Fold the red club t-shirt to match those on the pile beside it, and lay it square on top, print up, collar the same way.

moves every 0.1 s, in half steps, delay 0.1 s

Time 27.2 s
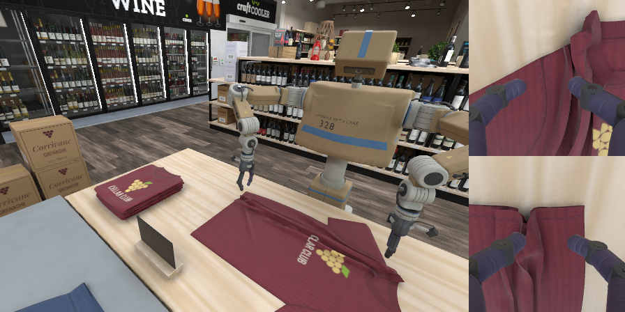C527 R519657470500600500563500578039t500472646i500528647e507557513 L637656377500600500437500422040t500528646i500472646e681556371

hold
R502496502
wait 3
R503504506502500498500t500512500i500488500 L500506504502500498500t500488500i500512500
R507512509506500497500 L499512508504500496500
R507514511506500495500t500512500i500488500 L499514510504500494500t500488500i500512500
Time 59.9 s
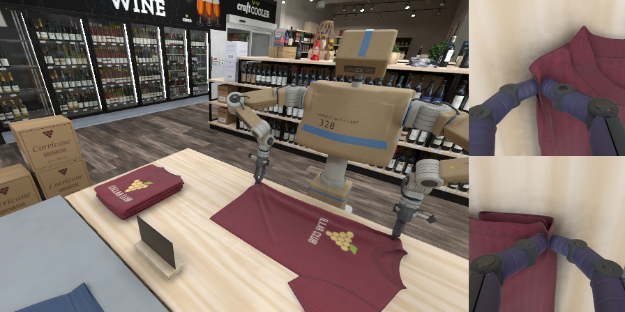C527 R539667498491599489562515577000t500494646i500509646e506570533 L661667400491599489438486423000t500502645i500486645e699570373

R509506511 L509508511
R507504509
L504498504
hold
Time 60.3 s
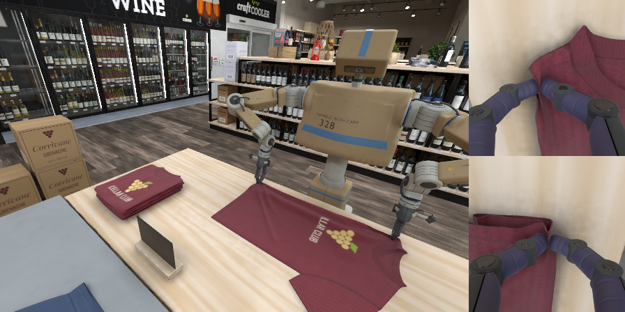C527 R541669500491599489562514577000t500494646i500509646e506572532 L662668402491599489438486423000t500502645i500486645e699572373

hold
Rt500528482 Lt500475483
R504498502t500520487i500469480 L504498502t500483488i500530483
R504498504t500500496i500492494 L504498504t500504497i500510495
R504498504t500482500i500514500 L503498506t500522501i500491501
R504496504t500479501i500520501 L504496504t500525502i500486502
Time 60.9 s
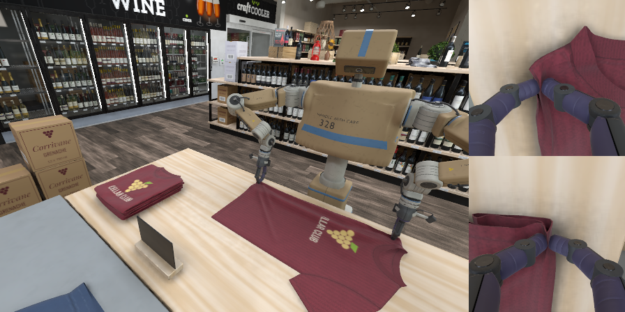C527 R541669500491599489562514577000t500492645i500508645e506572532 L663668402491599489438486423000t500504644i500487645e699572373

R504496504t500480502i500522503 L504496504t500522502i500482503
R504492504502500498500t500492501i500511502 L504492504502500498500t500509501i500491502
R504488504504500494500t500499500i500503500 L504488504504500496500t500501500i500497500
R504484502504500494500 L502484502506500497500
